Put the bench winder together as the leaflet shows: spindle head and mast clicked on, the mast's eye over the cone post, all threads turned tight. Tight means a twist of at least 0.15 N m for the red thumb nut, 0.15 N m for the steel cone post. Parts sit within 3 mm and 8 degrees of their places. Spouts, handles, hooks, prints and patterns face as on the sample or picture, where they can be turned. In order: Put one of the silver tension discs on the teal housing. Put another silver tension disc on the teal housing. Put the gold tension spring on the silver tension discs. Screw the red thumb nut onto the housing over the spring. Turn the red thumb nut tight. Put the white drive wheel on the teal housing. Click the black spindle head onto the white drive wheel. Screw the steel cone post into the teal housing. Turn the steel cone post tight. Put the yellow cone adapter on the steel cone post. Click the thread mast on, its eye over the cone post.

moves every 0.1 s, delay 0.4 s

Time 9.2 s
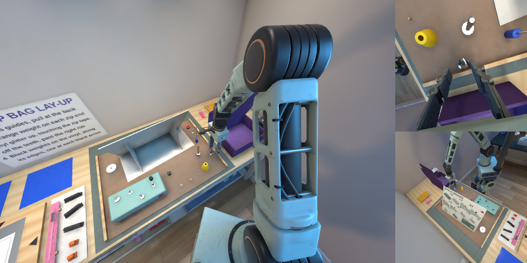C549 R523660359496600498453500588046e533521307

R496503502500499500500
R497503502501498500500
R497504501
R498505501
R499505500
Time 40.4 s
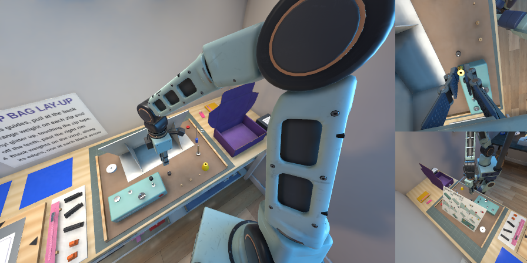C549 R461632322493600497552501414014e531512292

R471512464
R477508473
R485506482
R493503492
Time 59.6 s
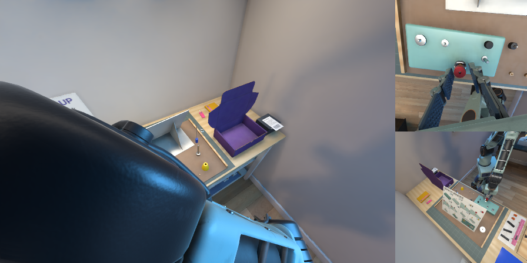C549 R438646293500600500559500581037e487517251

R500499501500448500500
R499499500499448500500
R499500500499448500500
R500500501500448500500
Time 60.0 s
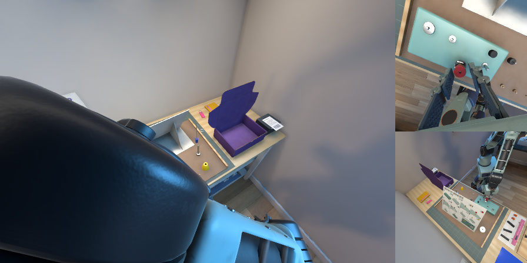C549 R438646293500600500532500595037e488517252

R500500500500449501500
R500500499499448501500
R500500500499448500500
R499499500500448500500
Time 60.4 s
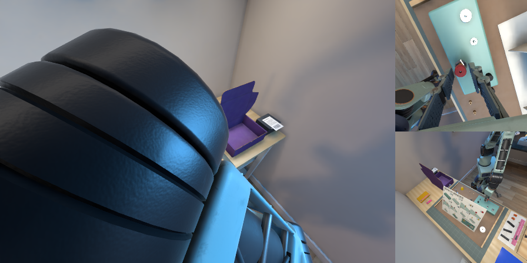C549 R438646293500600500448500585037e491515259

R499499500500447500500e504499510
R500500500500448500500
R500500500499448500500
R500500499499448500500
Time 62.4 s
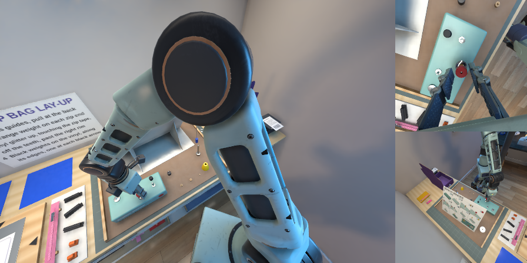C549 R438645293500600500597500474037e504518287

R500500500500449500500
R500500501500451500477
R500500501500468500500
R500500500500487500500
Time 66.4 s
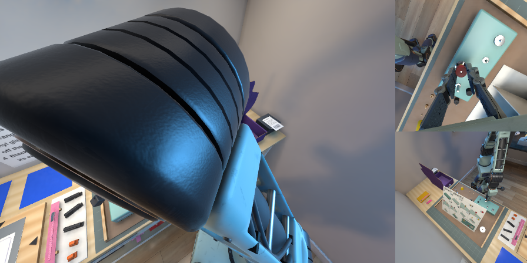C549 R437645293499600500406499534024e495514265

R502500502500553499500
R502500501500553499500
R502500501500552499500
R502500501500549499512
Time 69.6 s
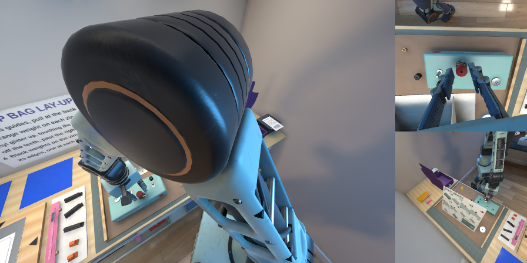C549 R438645293499600501440500420036e497514272

R500500500499448500500
R500500500499448500500
R500500500500448500500
R500500500500448500500e505503511
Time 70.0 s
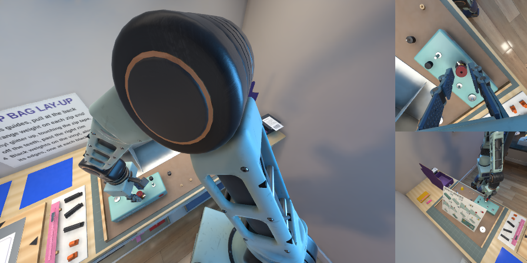C549 R438645293499600501514501401036e500515278

R500500499500448500500
R500500500500448500500
R500500500500448500500
R500500500499448501500
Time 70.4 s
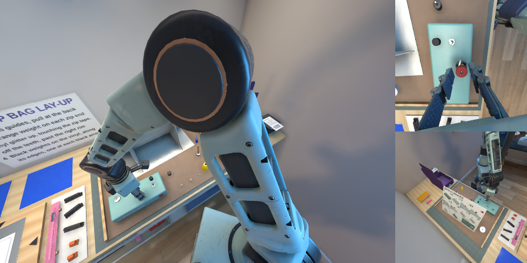C549 R438645293500600500580501440036e503517285

R500500500499448500500
R500500500500447500500
R499500500500448500500
R500500500500451501478
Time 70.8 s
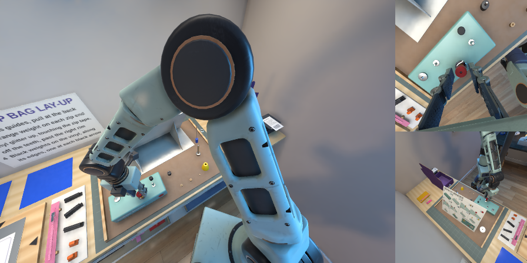C549 R438645293500600501599500513036e505519290

R500500501500469501500
R500501500500487500500
R500500501
hold
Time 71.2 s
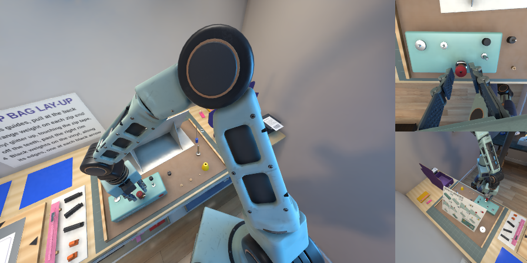C549 R438645293500600500561500579036e508523299

hold
R500500501500516500500
R500500501500532500500
R500500501500543500500
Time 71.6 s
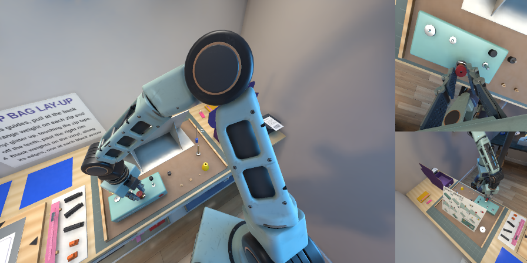C549 R438645293499600500535500594024e509524302

R500500501500550500500
R500500501500553499500
R500501501500553499500
R501501500500553500500
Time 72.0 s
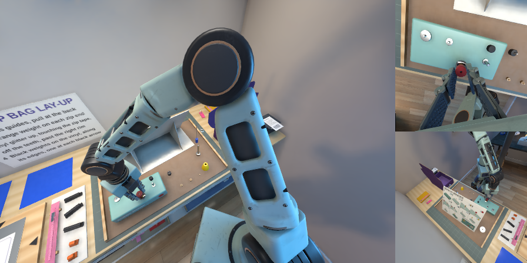C549 R438645293499600500555500584024e508523300

R501501500501552500500
R500501500501552499500
R500501500500552499500
R500501501500553499500
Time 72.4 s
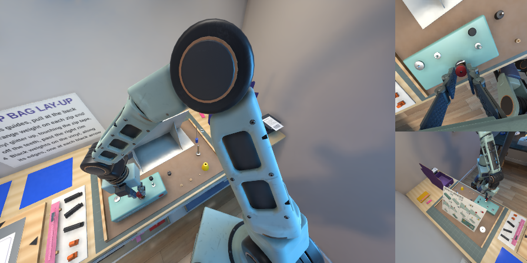C549 R438645293499600499597501522024e506519293

R500501501500553499500
R500501501500552499500
R500501501500552499500
R500501501500553499500
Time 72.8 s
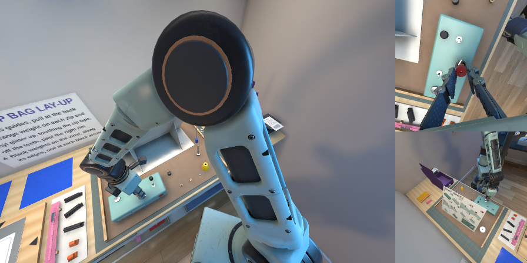C549 R438645293499600500590501456024e503517286

R500501501500552499500
R500501501500552499500
R500501501500553500500
R500501501501552500500
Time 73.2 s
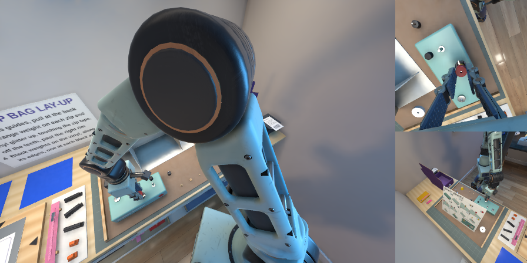C549 R438645293499600500533500406024e501515279

R501501501501552499500
R501501501501552499500
R501501501501552499500
R501501501501552499500
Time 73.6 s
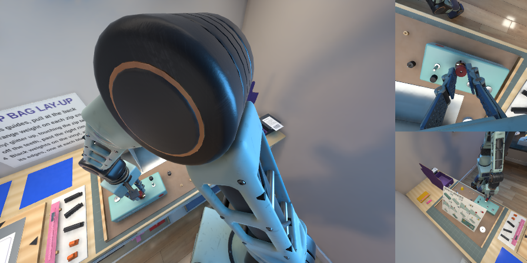C549 R438645293499600500457500410024e498514274

R501501502500552499500
R501501502500552499500
R501501501501552499500
R501501501501552499500
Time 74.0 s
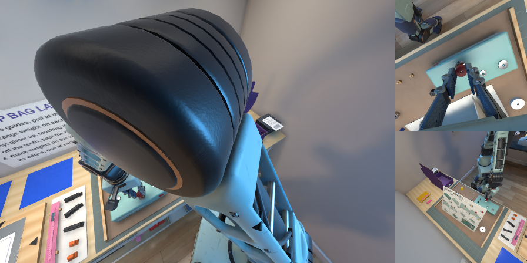C549 R438645293499600500403499476024e496514268

R501501501501553499500
R501501502501553499500e491503483
R501501501500552499500
R502501501500552499500
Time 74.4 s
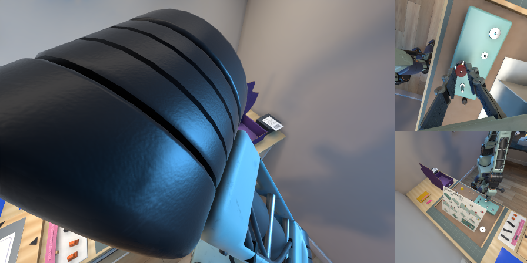C549 R437645293499600500414499551024e494514263

R502501501500552499500
R502501501500552499500
R501501501500549499512
R501501501500532499500
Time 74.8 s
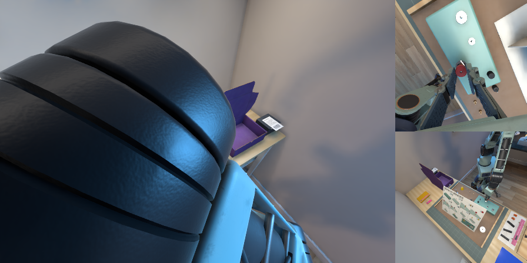C549 R437645293499600500475500597024e491515257

R501500501500513499500
R501500500500503499500
hold
hold
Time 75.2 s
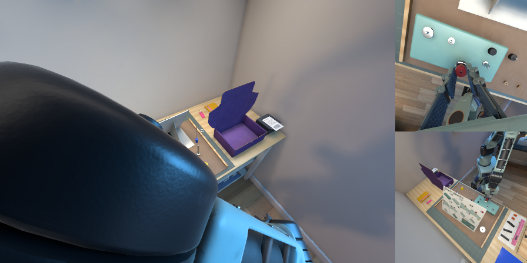C549 R438645293499600500548500587026e488516251

hold
R500500500500485500500
R500500500500468500500e502499504
R500500500500457500500
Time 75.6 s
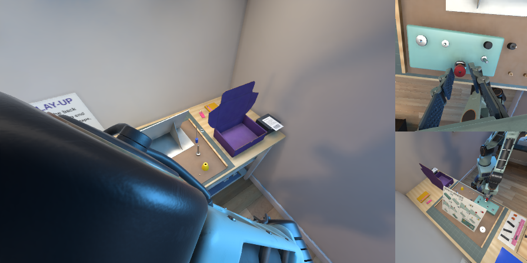C549 R438645293500600500559500581036e487517250

R500500499500451500500
R500500500499448500500
R500500500499448500500
R499500500500448500500
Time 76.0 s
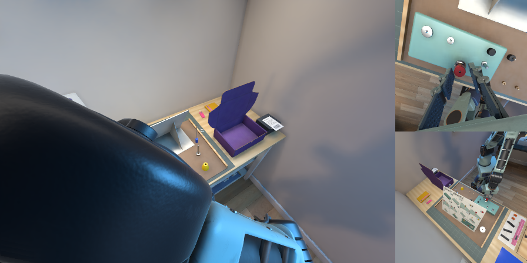C549 R438645293500600500532500595036e488517251

R500500500500448500500
R500500500499447500500
R500500500499447500500
R500500500499448501500
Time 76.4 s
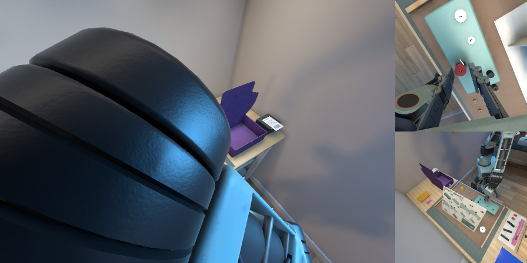C549 R438645293500600500466500594036e491515257

R500500500500448500500
R500500500500448500500e504500509
R499500499499448500500
R500500500499448500500
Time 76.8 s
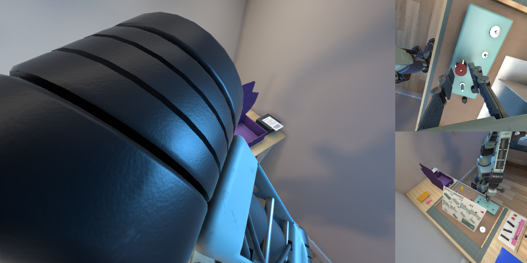C549 R438645293500600501409500542036e493514263

R500500501500447500500
R500500500500447500500
R500500499500448500500
R500500500499448500500
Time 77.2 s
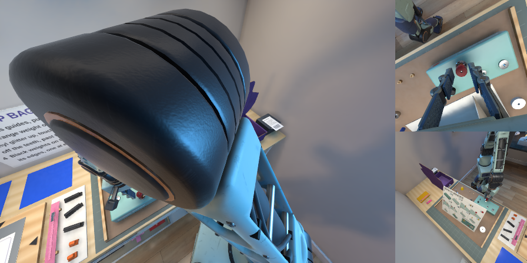C549 R438645293500600500409500458036e496514268

R500500500499448500500
R500500500500448500500
R500500500500448500500
R500500500500448500500
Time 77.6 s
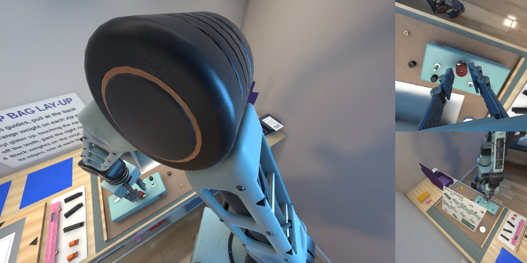C549 R438645293500600501457501410036e498514273

R500500500499448500500
R500500500499448500500e505503512
R500500500500448501500
R500500499500448501500
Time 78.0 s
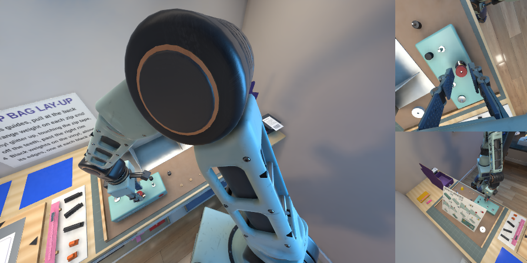C549 R438645293500600501542501409036e501515280

R500500500500447500500
R500500501500448500500
R499500500500448500500
R500500500500448500500
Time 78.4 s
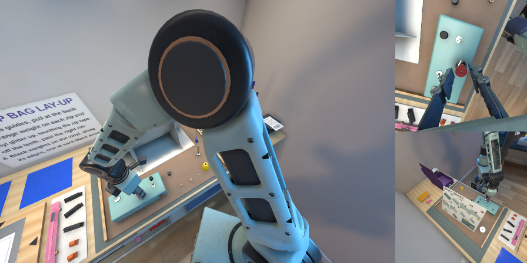C549 R438645293499600500594501465036e503517285

R500500500500448500500
R500500500499449500500
R500500500499452500478
R500500501500468500500
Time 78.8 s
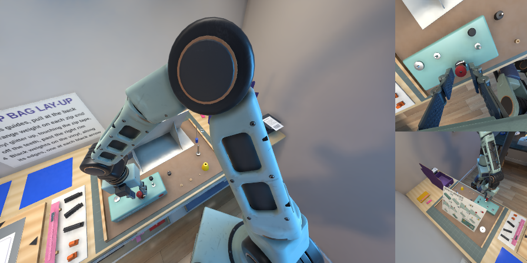C549 R438645293500600500591500541036e506519292

R500500500500487500500
R500500500500497500500
hold
hold
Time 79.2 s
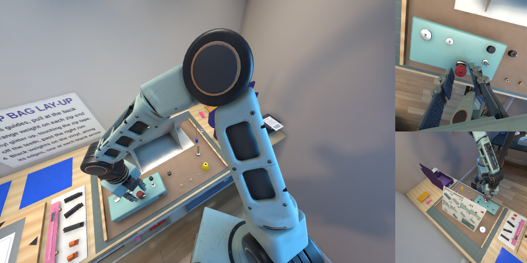C549 R438645293500600500541500591032e509524300

hold
hold
R501500501500517500500
R501500501500534500500
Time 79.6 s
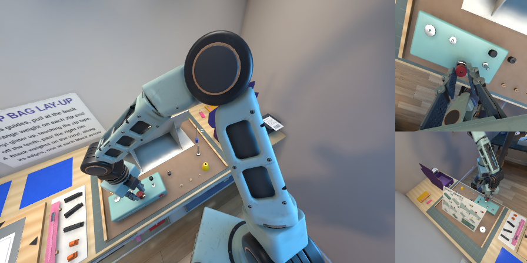C549 R438645293500600500535500594024e509525302

R501500500500546500500
R501500500501553499500
R501500500500556499500
R501500500500556499500
R501500500501555499500
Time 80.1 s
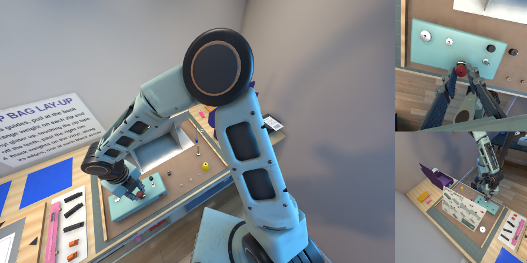C549 R438645293499600499556501583024e508523300

R500500500501555499500
R500501500500555499500
R500501500500556499500
R500501500500556499500
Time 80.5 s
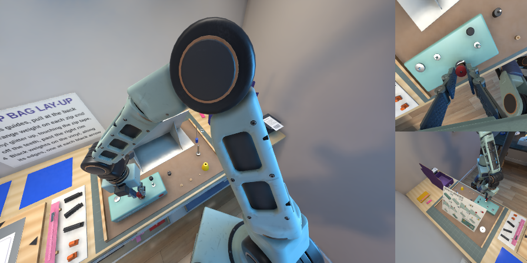C549 R438645293499600499599501516024e506519292

R500501500500555499500
R500501500500555499500
R500501501500555499500
R500501501500555499500
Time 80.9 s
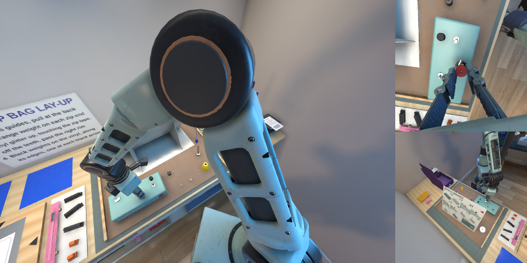C549 R438645293499600500585501447024e503516285

R500501501500556500500
R500501501501556500500
R500501501501555499500
R500501501500555499500
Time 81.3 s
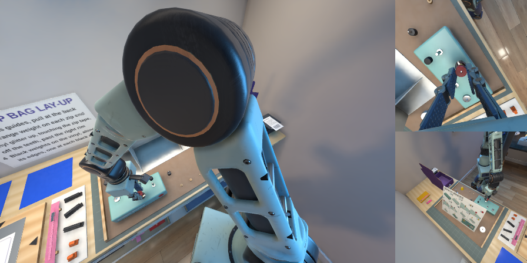C549 R438645293499600500508500400024e500515278

R500501502501556500500
R501501502501556500500
R501501502501555499500
R501501502501555499500
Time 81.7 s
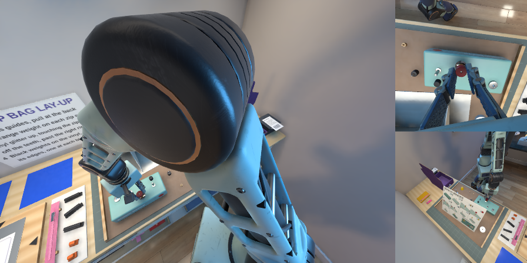C549 R438645293499600500432499426024e498514272

R501501502501555499500
R501501502501556499500
R501501502500556499500
R502501502500555499500
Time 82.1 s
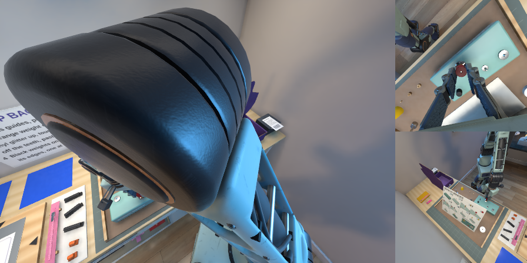C549 R438645293499600500400499501024e495514267

R502501502501551499500e492503483
R502500501501533499500
R502500501501514499500
hold
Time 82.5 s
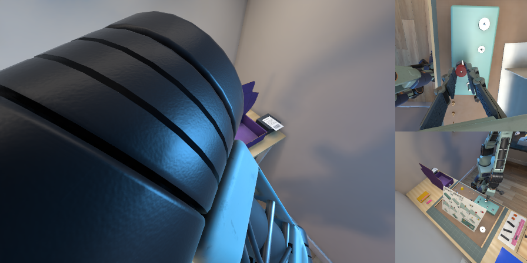C549 R437645293499600500433499574024e493514261

hold
R502500501500520499500
R502500501500538499500
R502500501500528499500
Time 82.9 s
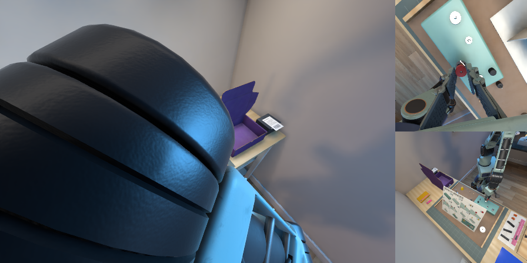C549 R437645293499600500478500598024e491515257

R502500501500511499500
hold
hold
R502500501501509499500
